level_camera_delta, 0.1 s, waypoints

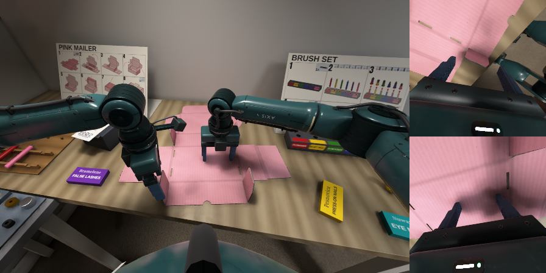R 44 426 371, 0 100 1, 100 0 2, 79. L -119 357 244, 8 100 0, 28 -2 -96, 96. Base. Head 0 42. Camera 1221, 0 67 74, 100 0 0

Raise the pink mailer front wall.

R501514497499500501501 L500527503501518503502 B500500500 E502497
